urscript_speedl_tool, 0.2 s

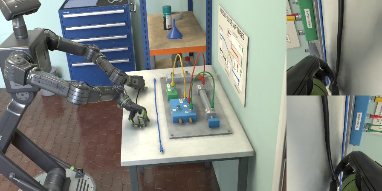R -90 976 1562, 7 61 -79, 99 6 14, 1, tips 18 35 106, 19 57 107, 7 45 64, -10 42 57, -22 42 51. L -96 977 2010, 10 61 78, -98 -7 17, 2, tips 18 -34 106, 19 -57 107, 6 -45 63, -11 -42 56, -22 -42 52. Base. Camera 1802, -4 46 89, 100 8 0

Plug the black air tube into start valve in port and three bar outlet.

speedl(in_tool([-0.048, 0.000, -0.047, 0.02, 0.38, 0.47]), a=5) # right
rq_move(255) # right
set_thumb([-0.007, -0.038, 0.027]) # right
set_index([-0.009, 0.030, 0.025]) # right
set_middle([0.000, 0.002, -0.009]) # right
set_ring([0.004, 0.002, -0.006]) # right
set_little([0.000, 0.000, 0.000]) # right
speedl(in_tool([-0.036, -0.003, -0.038, 0.04, 0.37, -0.21]), a=5) # left
rq_move(255) # left
set_thumb([0.000, 0.000, 0.000]) # left
set_index([0.000, 0.000, 0.000]) # left
set_middle([0.000, 0.000, 0.000]) # left
set_ring([0.001, -0.005, -0.001]) # left
set_little([0.000, 0.000, 0.000]) # left
set_base([0.000, 0.000, 0.00])
